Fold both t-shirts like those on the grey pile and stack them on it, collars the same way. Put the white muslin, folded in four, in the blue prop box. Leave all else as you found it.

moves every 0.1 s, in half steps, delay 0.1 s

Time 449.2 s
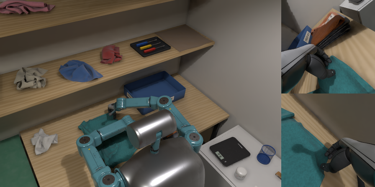C540 R462822567500600500446500584027t515526624i521568626m504567625e546758531 L511822523499600500433500426023t514473624i521434625m504434625e438772462

Lt501501500
R502508501 L498506499m500498500
hold
hold
Ri501501500 Li501499501m500499501
Lt501501500
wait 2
Lm501500501
R503508499t500504500i500496500m500495500 Lt500495500i500506500m500505500
R504506498 L497506498
R505506496t500505500i500495500m500495500 L494506494t500495500i500507500m500506500
R506506494t500505500i500495500m500495500 L492506495t500496500i500507500m500505500
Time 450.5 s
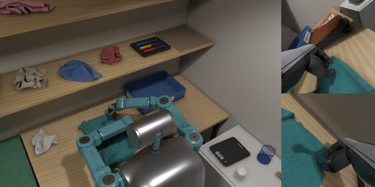C540 R463822567500600500446500584022t515528624i521565625m504564626e546758531 L511821523499600500433500426018t515470624i521438626m504437625e437772462

R506506494i500495500m500495500 L493508496t500496500i500507500m500505500
R505506496t500504500i500495500m500494500 L493508496t500496500i500507499m500505500
R505506496t500504500i500495500m500494500 L492506495t500496500i500508499m500505500
R506508494t500504500i500495500m500494500 L492506495t500495500i500506499m500505500
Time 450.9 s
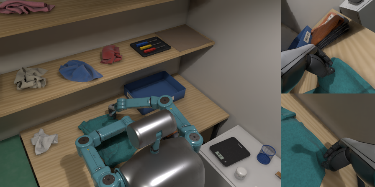C540 R463822566500600500446500584010t515533624i521560626m504558626e547758531 L510822522499600500433500426006t515466624i521445626m504443625e436772461

Rt500504500i500494500m500494500 Lt500495500i500506499m500505500
R504506498t500504500i500494500m500494499 Lt500494500m500505500
Rt500505500i500493499m500494499 L498508499m500506500
R503508499t500505500i500493498 Lt500491497i499506498m500503498
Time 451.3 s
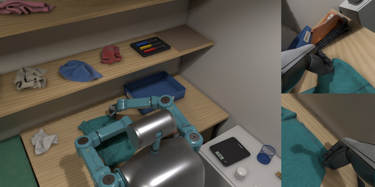C540 R464821565500600501446499584000t515537625i522554626m504550626e548758532 L510821522499600500433500426000t515463625i522449626m504448626e436772460

Rt500507500i499496499 Lt502477491i497515494m501507496
Rt501515495i498489496m500494497 L497506501t504465483i496523488m501511493
R502508501t503527487i497480491m501490494 L497506501t505462480i498526486m501512493
Rt505537480i496472486m502486492
